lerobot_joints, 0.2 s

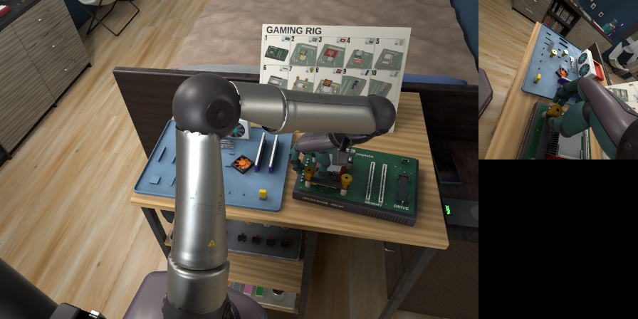R joints -3 32 -46 92 53 91 -134, 465 -115 107, 0 0 -100, 18 98 1, 29, tips 14 24 124, 23 69 125, 6 69 125, -10 41 66, -22 39 59. Torso joints 561. Base. Camera -109 -193 774, 62 28 -73, 33 -94 -8
{"j1.pos": -2.8, "j2.pos": 31.6, "j3.pos": -45.5, "j4.pos": 92.3, "j5.pos": 52.8, "j6.pos": 91.2, "j7.pos": -133.7, "grip.pos": 31, "thumb_x.pos": 14.4, "thumb_y.pos": 24.3, "thumb_z.pos": 123.9, "index_x.pos": 23.4, "index_y.pos": 68.6, "index_z.pos": 125.3, "middle_x.pos": 6.4, "middle_y.pos": 68.5, "middle_z.pos": 125.0, "ring_x.pos": -9.9, "ring_y.pos": 40.5, "ring_z.pos": 65.8, "little_x.pos": -21.6, "little_y.pos": 39.4, "little_z.pos": 59.0, "t1.pos": 560.7, "forward.pos": 0.0, "left.pos": 0.0, "turn_left.pos": 0.0}

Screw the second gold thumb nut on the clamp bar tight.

{"j1.pos": -2.8, "j2.pos": 31.6, "j3.pos": -45.6, "j4.pos": 92.3, "j5.pos": 52.8, "j6.pos": 91.1, "j7.pos": -133.6, "grip.pos": 8, "thumb_x.pos": 15.4, "thumb_y.pos": 35.3, "thumb_z.pos": 123.9, "index_x.pos": 23.4, "index_y.pos": 56.6, "index_z.pos": 125.3, "middle_x.pos": 6.4, "middle_y.pos": 57.5, "middle_z.pos": 124.9, "ring_x.pos": -9.9, "ring_y.pos": 40.2, "ring_z.pos": 65.3, "little_x.pos": -21.4, "little_y.pos": 39.4, "little_z.pos": 59.1, "t1.pos": 560.7, "forward.pos": 0.0, "left.pos": 0.0, "turn_left.pos": 0.0}
